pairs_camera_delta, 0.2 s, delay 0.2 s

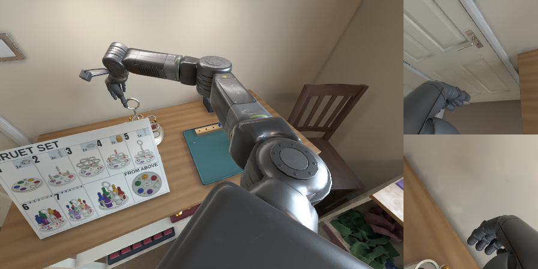R -350 -148 661, -2 68 73, -72 -51 46, 70, tips 17 2 125, 21 87 126, 4 87 125, -13 88 121, -28 90 109. L -581 32 149, -2 68 73, 81 44 -39, 96, tips 15 12 123, 21 -106 124, 4 -106 125, -13 -107 122, -28 -104 102. Base. Head -54 46. Camera 603, 2 -68 -73

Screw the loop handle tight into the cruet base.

R: position x=+5 y=-24 z=+22 rotation rx=+0.2 ry=-1.0 rz=-0.5 grip=-6 thumb thumb_x=-1 thumb_y=+7 thumb_z=+0 index index_x=+0 index_y=+0 index_z=+0 middle middle_x=+0 middle_y=+0 middle_z=+0 little little_x=+0 little_y=+0 little_z=+0 | L: position x=+0 y=+0 z=+0 | base forward=+0 left=+0 turn_left=+0.0
